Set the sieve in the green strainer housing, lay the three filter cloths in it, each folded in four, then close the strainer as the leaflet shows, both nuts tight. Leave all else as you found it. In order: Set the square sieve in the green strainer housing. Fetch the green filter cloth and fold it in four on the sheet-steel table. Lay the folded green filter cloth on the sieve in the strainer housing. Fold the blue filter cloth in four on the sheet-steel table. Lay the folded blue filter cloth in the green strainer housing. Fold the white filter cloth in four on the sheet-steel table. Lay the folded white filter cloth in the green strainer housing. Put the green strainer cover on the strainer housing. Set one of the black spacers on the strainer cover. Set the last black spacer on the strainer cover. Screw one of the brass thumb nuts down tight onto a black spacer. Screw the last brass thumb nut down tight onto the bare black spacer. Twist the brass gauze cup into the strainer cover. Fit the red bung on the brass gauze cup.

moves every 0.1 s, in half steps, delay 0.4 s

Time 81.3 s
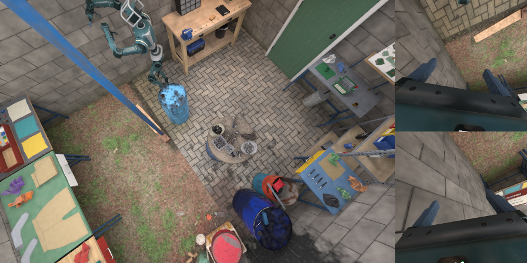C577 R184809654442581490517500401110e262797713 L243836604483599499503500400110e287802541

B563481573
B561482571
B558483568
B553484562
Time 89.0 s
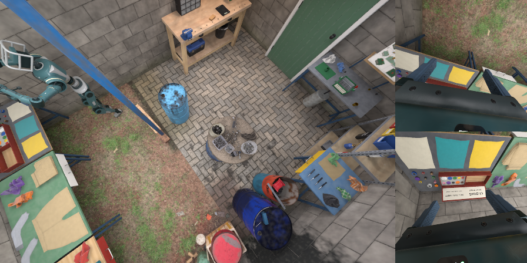C577 R000809406462581455577500437110e000797501 L037836408488599488568500426110e114802392

B537516482
B530513486
B522509490
B513505494
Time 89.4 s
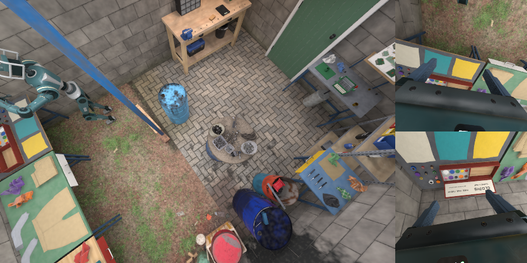C577 R000809393459581458572500431110e000797485 L018836388487599489562500421110e093802366

hold
hold
hold
hold
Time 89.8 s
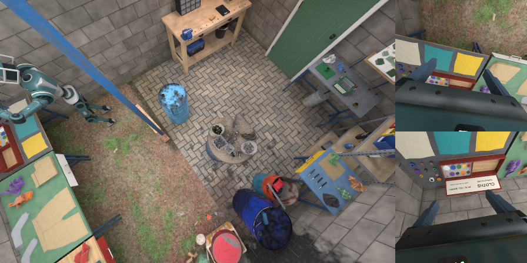C577 R000810386458581459569500428110e000797476 L007836378486599490559500419110e080802351

hold
hold
hold
hold
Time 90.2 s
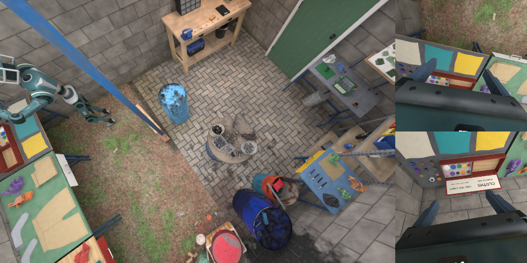C577 R000809386457581459569500428110e000797476 L007835379486599490558500419110e079802351

hold
hold
B502502500
B504506500
B507511500
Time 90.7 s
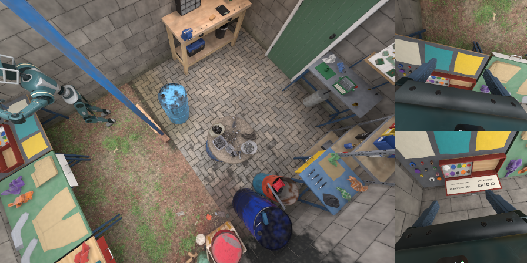C577 R000809386457581459569500428110e000797476 L007836378486599490558500419110e079802350

B511515500
B514519500
B516522500
B518525500
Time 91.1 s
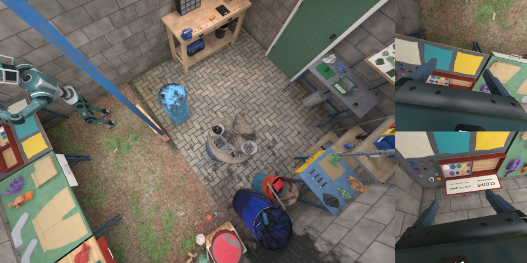C577 R000809384457581459569500428110e000797474 L007835377486599490558500419110e079802349

B520528500
B522530500
B524532499
B525534499
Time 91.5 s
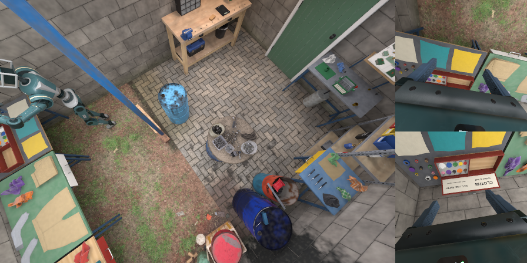C577 R000809373457581459569500428110e000797465 L007836365486599490558500419110e079802339

B526536500
B526537500
B527537500
B527537500
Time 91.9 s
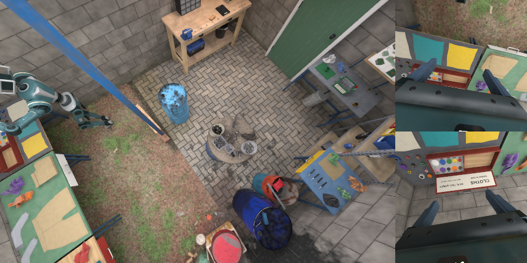C577 R000809356457581459569500428110e000797448 L007836348486599490558500419110e078802323

B526536500
B525535500
B525534500
B523532499
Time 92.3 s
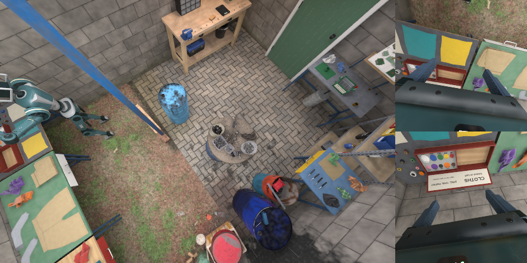C577 R000809336457581459569500428110e000797428 L007836328486599490558500419110e078802302

B521530499
B520527500
B518524500
B515521500
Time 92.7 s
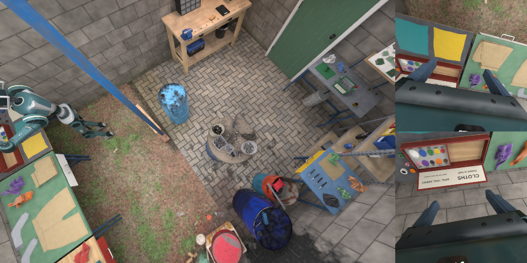C577 R000809317457581459569500428110e000797408 L007836309486599490558500419110e078802283

B512517500
B509513500
B507509500
B504505500
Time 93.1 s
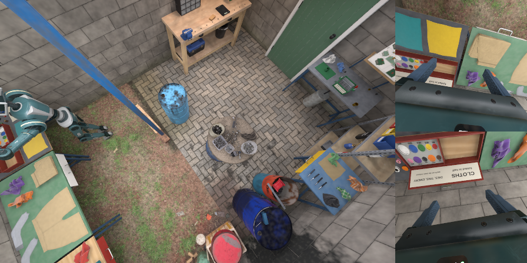C577 R000809304457581459569500428110e000797393 L006836295486599490558500419110e078802267

hold
hold
hold
R500504500 L500504500
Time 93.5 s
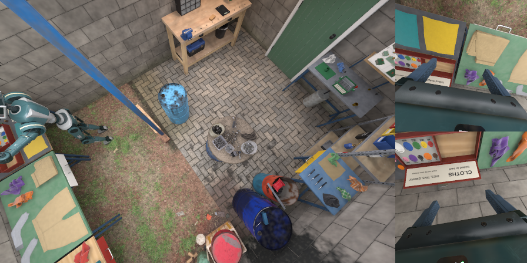C577 R000809296457581459569500428110e000797386 L006836288486599490558500419110e078802260

R500516498e500514500 L500516498e500514500
R500528500e502528498 L500528500e500528500
R500536500e502538498 L500536500e500538500
R500542500e498542500 L500542500e500542500
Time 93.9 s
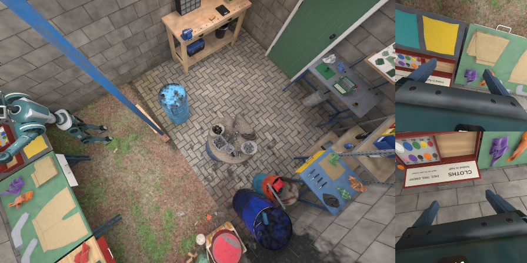C577 R000809296457581459569500428110e000797385 L006835288486599490558500419110e078802259

R500554500e494546503 L500552500e500546498
R500550500e496544502 L500550500e500546498
R498540500e500540500 L500542500e500542500
R500538500e500540500 L500538500e500540500
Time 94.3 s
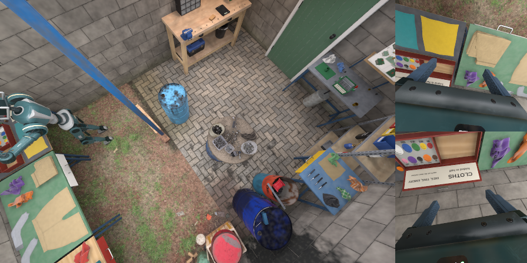C577 R000816296457581459569500428110e000803385 L006843288486599490558500419110e078808259

R502540500e500540500 L500540500e500540500
R500542500e500540500 L500542500e500540500
R498538500e502540500 L500538500e500538500
R500536500e502540500 L500536500e500538500
